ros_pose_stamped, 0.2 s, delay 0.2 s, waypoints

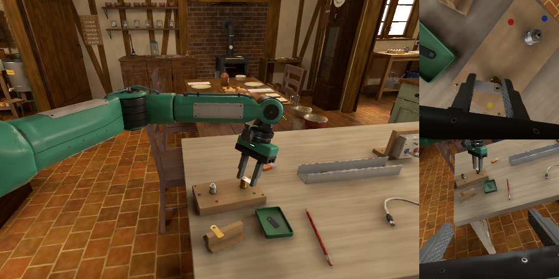R 581 -60 300, 12 87 -48, 99 -16 -3, 110. L 600 483 72, -27 -11 -96, -51 86 4, 38. Camera 379 -43 473, 18 88 -44, 98 -21 -1
right_pose: {position: {x: 0.5813, y: -0.0601, z: 0.3004}, orientation: {x: -0.659, y: -0.551, z: -0.381, w: 0.342}}
right_gripper: {position: 0.1100}
left_pose: {position: {x: 0.6003, y: 0.4825, z: 0.0718}, orientation: {x: 0.263, y: -0.954, z: 0.017, w: 0.145}}
left_gripper: {position: 0.0384}

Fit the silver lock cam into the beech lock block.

right_pose: {position: {x: 0.5811, y: -0.0601, z: 0.3002}, orientation: {x: -0.658, y: -0.551, z: -0.382, w: 0.342}}
left_pose: {position: {x: 0.5989, y: 0.4822, z: 0.0704}, orientation: {x: 0.264, y: -0.954, z: 0.012, w: 0.143}}
left_gripper: {position: 0.0290}
